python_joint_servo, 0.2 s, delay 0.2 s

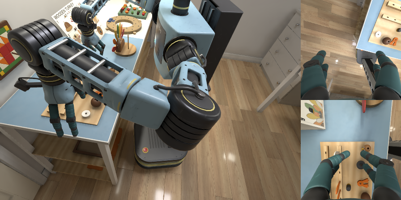R joints 104 39 -108 107 -84 92 80, 434 -175 933, -6 -23 -97, -97 25 0, 23, tips 19 -9 131, 19 30 131, -19 38 131, -19 -38 131. L joints 141 70 -124 107 -71 99 -56, 420 344 1073, 0 0 -100, 0 -100 0, 112, tips 19 66 131, 19 -66 131, -19 -66 131, -19 66 131. Torso joints 669. Base. Camera 258 643 1468, -13 -64 -75, -99 11 8
right.servo_j([1.823, 0.673, -1.889, 1.866, -1.467, 1.600, 1.403])
right.gripper.move(0.023)
right.move_thumb(0.019, -0.009, 0.131)
right.move_index(0.019, 0.030, 0.131)
right.move_middle(-0.019, 0.038, 0.131)
right.move_ring(-0.019, -0.038, 0.131)
left.servo_j([2.458, 1.229, -2.164, 1.875, -1.238, 1.734, -0.983])
left.gripper.move(0.112)
left.move_thumb(0.019, 0.066, 0.131)
left.move_index(0.019, -0.066, 0.131)
left.move_middle(-0.019, -0.066, 0.131)
left.move_ring(-0.019, 0.066, 0.131)
torso.move(0.669)
base.move(0.000, 0.000, 0.000)

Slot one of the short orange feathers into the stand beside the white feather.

right.servo_j([1.690, 0.357, -1.808, 1.444, -1.460, 1.464, 1.321])
right.move_index(0.019, 0.029, 0.131)
left.servo_j([2.459, 1.230, -2.164, 1.875, -1.237, 1.734, -0.984])
